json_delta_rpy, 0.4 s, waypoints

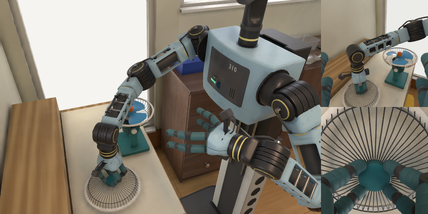R 537 -37 86, 0 0 -100, 65 -76 0, 20, tips 20 -17 130, 19 19 130, -19 18 130, -19 -18 130. L 361 159 425, 39 -91 -15, -92 -39 -4, 112, tips 19 66 131, 19 -66 131, -19 -66 131, -19 66 131. Base. Camera 669 606 883, -36 -72 -59, -90 44 2

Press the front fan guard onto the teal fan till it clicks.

{"right": {"position": {"x": -0.3, "y": -0.6, "z": 47.0}, "rotation": {"roll": 0.0, "pitch": 0.1, "yaw": 0.0}, "grip": 0.03, "thumb": {"thumb_x": -1.0, "thumb_y": 22.2, "thumb_z": -11.1}, "index": {"index_x": 0.0, "index_y": -35.1, "index_z": -20.0}, "middle": {"middle_x": 0.0, "middle_y": -36.1, "middle_z": -21.0}, "ring": {"ring_x": 0.0, "ring_y": 36.1, "ring_z": -21.0}}, "left": {"position": {"x": -0.1, "y": 0.1, "z": 0.0}, "rotation": {"roll": 0.1, "pitch": 0.0, "yaw": 0.0}}}
